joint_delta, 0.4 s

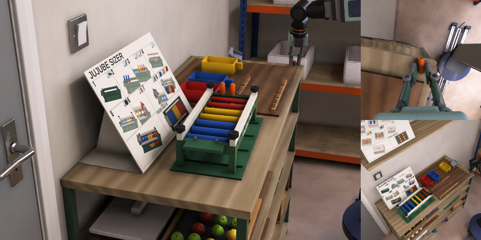R joints 92 80 15 15 -11 -74 62, -6 -504 869, -19 -10 -98, -48 88 0, 19. Torso joints 690. Base. Camera 1990 220 1526, -77 -50 -41, -54 84 -1

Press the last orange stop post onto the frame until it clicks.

R499518499499501482497481 B500500500
